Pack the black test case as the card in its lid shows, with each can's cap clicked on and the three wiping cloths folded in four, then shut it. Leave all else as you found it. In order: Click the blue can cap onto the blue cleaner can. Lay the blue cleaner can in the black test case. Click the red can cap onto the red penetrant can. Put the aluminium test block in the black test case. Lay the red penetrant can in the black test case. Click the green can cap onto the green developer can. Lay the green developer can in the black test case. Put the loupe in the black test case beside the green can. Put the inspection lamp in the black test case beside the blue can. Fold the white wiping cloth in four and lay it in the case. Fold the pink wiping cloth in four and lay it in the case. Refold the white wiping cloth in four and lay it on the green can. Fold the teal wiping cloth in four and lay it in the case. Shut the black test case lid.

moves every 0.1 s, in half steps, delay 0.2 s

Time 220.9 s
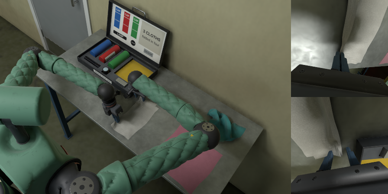C552 R504826498513598516416502554042e572749390 L473826456524595481574469440002e350776526

R500498497500500500497
hold
R500496497500500500497
hold
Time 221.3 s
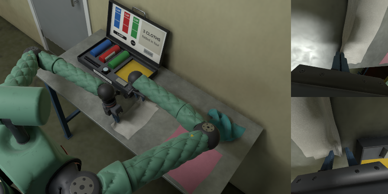C552 R504826498513598516416502554036e572749390 L473826456524595481574469440002e350776526

R500496497500500500497
hold
R500498497500500500497
hold
